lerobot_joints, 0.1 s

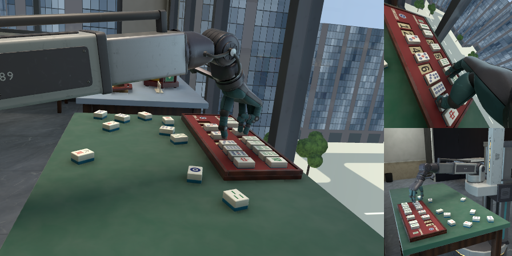R joints -33 98 131 7 -61 -11, 628 418 79, 0 0 -100, 73 68 0, 58, tips 15 11 122, 24 84 123, 7 84 123, -9 31 78, -18 32 70. Torso joints 499. Base. Camera 491 -364 306, 4 96 -28, 100 -1 9
{"j1.pos": -33.0, "j2.pos": 97.6, "j3.pos": 130.6, "j4.pos": 6.8, "j5.pos": -61.3, "j6.pos": -11.0, "grip.pos": 62, "thumb_x.pos": 14.7, "thumb_y.pos": 10.8, "thumb_z.pos": 121.9, "index_x.pos": 24.0, "index_y.pos": 83.7, "index_z.pos": 123.0, "middle_x.pos": 6.6, "middle_y.pos": 83.9, "middle_z.pos": 122.9, "ring_x.pos": -8.7, "ring_y.pos": 31.2, "ring_z.pos": 78.3, "little_x.pos": -18.0, "little_y.pos": 31.9, "little_z.pos": 69.7, "t1.pos": 499.3, "forward.pos": 0.0, "left.pos": 0.0, "turn_left.pos": 0.0}

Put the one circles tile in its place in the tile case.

{"j1.pos": -29.7, "j2.pos": 98.0, "j3.pos": 104.3, "j4.pos": 15.0, "j5.pos": -64.7, "j6.pos": -24.7, "grip.pos": 63, "thumb_x.pos": 14.8, "thumb_y.pos": 10.2, "thumb_z.pos": 121.8, "index_x.pos": 23.9, "index_y.pos": 83.9, "index_z.pos": 123.0, "middle_x.pos": 6.6, "middle_y.pos": 83.6, "middle_z.pos": 122.9, "ring_x.pos": -8.7, "ring_y.pos": 31.2, "ring_z.pos": 78.0, "little_x.pos": -17.6, "little_y.pos": 31.7, "little_z.pos": 69.6, "t1.pos": 499.3, "forward.pos": 0.1, "left.pos": -0.1, "turn_left.pos": 0.0}
